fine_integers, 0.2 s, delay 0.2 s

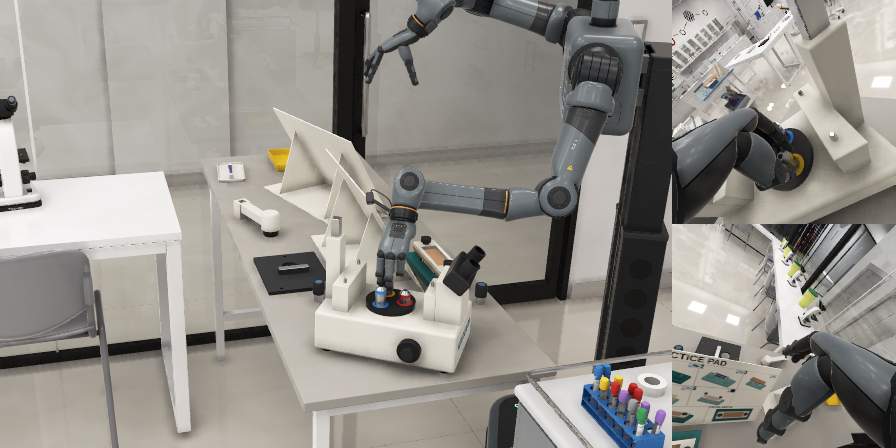R 563 68 493, 0 0 -100, 100 0 0, 96, tips 17 -13 122, 29 106 123, 6 107 125, -18 107 121. L 498 522 145, 2 0 -100, -7 -100 0, 16, tips 17 -30 123, 25 -62 124, 6 -62 124, -14 -43 56. Base. Camera 278 2343 1059, 17 -90 -39, -98 -19 2
56289,6786,49296,-22212,-22213,8,9600,1684,-1277,12191,2906,10598,12349,560,10701,12461,-1797,10680,12108,49790,52245,14516,31386,-1033,318,1591,1662,-2973,12332,2486,-6187,12442,560,-6240,12446,-1357,-4295,5638,0,0,0

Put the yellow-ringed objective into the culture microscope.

56280,6803,49299,-22213,-22213,10,9600,1682,-1266,12195,2905,10593,12350,560,10697,12462,-1797,10676,12109,49699,52340,14169,30480,-7397,476,111,1788,-4210,12006,2394,-5577,12262,560,-5736,12262,-1339,-4231,5687,1,0,-3
